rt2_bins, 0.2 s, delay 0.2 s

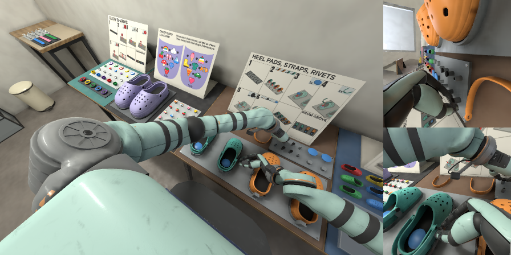R 356 2 44, -31 74 -60, 94 16 -29, 2, tips 13 28 105, 13 49 106, 6 37 57. L 578 -96 19, 59 -16 -79, 25 97 0, 3, tips 13 -28 105, 13 -51 105, 6 -37 63. Base. Camera 94 42 595, 43 35 -83, 57 -82 -5

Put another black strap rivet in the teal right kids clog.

0 128 128 128 128 128 128 255 128 128 128 128 128 128 128 128 128 128 128 131 127 130 130 255 129 126 127 129 131 127 128 128 126 128 128 128
